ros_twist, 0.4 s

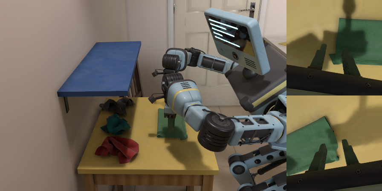R 533 -121 63, 3 1 -100, -19 -98 -2, 35. L 533 128 63, 3 2 -100, -19 -98 -2, 35. Base. Camera 561 1156 715, 8 -90 -44, -100 -6 -5

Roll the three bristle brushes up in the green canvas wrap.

right_twist: {linear: {x: 0.015, y: -0.005, z: -0.010}, angular: {x: -0.02, y: 0.05, z: 0.40}}
right_gripper: {position: 0.035}
left_twist: {linear: {x: 0.014, y: -0.001, z: -0.011}, angular: {x: -0.03, y: 0.05, z: 0.39}}
left_gripper: {position: 0.035}
cmd_vel: {linear: {x: 0.000, y: 0.000}, angular: {z: 0.000}}
